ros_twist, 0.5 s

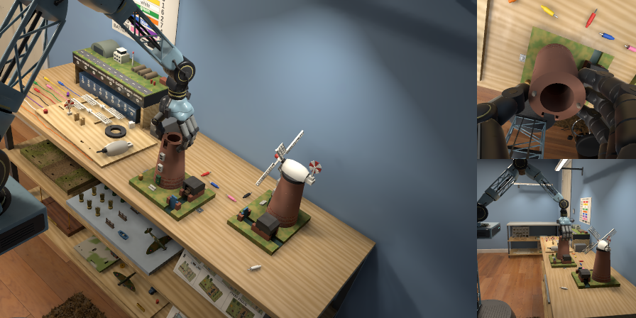R 734 -11 206, 1 -3 -100, 26 -97 3, 76, tips 0 -50 176, 30 39 178, 0 49 178, -30 39 177. Base. Camera -250 -865 1106, 70 41 -58, 60 -78 18

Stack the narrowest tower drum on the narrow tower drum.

twist: {linear: {x: 0.000, y: 0.000, z: -0.002}, angular: {x: 0.00, y: 0.00, z: 0.00}}
gripper: {position: 0.090}
thumb: {thumb_x: 0.000, thumb_y: -0.078, thumb_z: 0.012}
index: {index_x: 0.000, index_y: 0.051, index_z: 0.005}
middle: {middle_x: 0.000, middle_y: 0.073, middle_z: 0.009}
ring: {ring_x: 0.000, ring_y: 0.053, ring_z: 0.007}
cmd_vel: {linear: {x: 0.000, y: 0.000}, angular: {z: 0.000}}
